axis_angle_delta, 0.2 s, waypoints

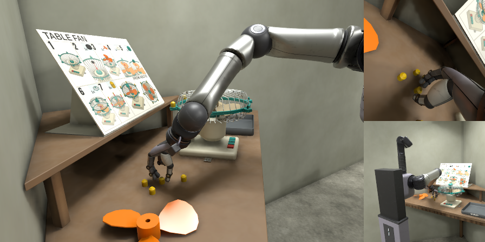R 581 27 783, 0 0 -100, 97 -24 0, 24, tips 12 21 104, 20 58 105, 5 58 105, -8 34 55. Base. Camera 349 541 1096, 30 -92 -27, -95 -30 -4

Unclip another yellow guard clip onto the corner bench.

position: 0.1 -0.6 5.5; rotation: 0.00 0.01 1.00 7.0; gripper: 2.4; thumb: 0.0 0.0 0.0; index: 0.0 0.0 0.0; middle: 0.0 0.1 0.0; ring: 0.0 0.0 0.0
base: 0.0 0.0 0.0
